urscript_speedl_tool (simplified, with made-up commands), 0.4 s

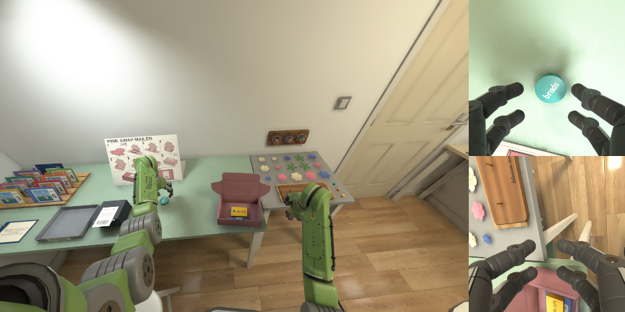R 260 650 385, 3 91 41, -6 41 -91, 23, tips 18 -20 147, 18 19 146, -18 19 146, -18 -20 146. L -400 738 513, -3 100 6, -90 0 -43, 54, tips 19 35 146, 18 -35 146, -18 -35 146, -18 35 147. Base. Camera 799, 0 66 75, 100 0 0

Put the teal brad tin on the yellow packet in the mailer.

right: speedl(in_tool([0.000, 0.000, 0.000, 0.00, 0.00, 0.00]), a=5)
right: rq_move(208)
right: set_thumb([0.000, 0.000, 0.000])
right: set_index([0.000, 0.000, 0.000])
right: set_middle([0.000, 0.000, 0.000])
right: set_ring([0.000, 0.000, 0.000])
left: speedl(in_tool([-0.006, 0.011, 0.087, 0.00, 0.01, -0.01]), a=5)
left: rq_move(149)
left: set_thumb([0.000, -0.008, 0.000])
left: set_index([0.000, 0.009, 0.000])
left: set_middle([0.000, 0.009, 0.000])
left: set_ring([0.000, -0.009, 0.000])
set_base([0.000, 0.000, 0.000])
